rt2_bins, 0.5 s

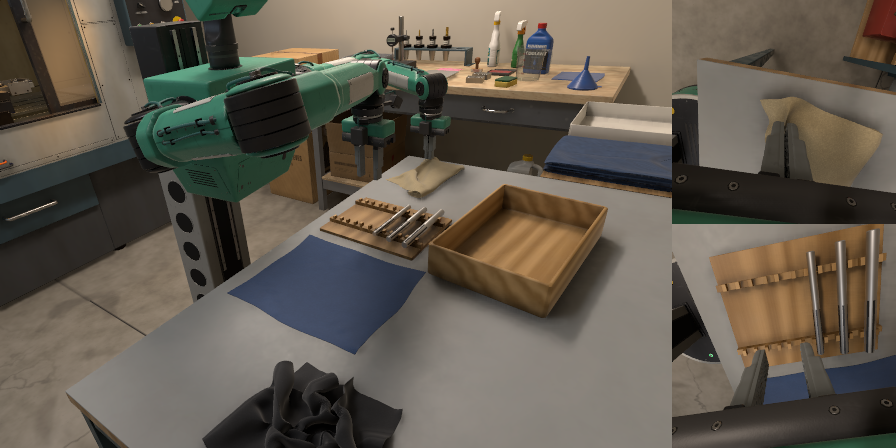R 421 15 138, 0 0 -100, 99 -15 0, 34. L 425 445 34, 1 0 -100, 99 -11 1, 2. Base. Camera 824 -827 514, -45 76 -48, 87 48 -6

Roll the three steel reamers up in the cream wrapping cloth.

0 128 128 128 128 128 128 177 144 107 128 128 128 128 251 112 150 128
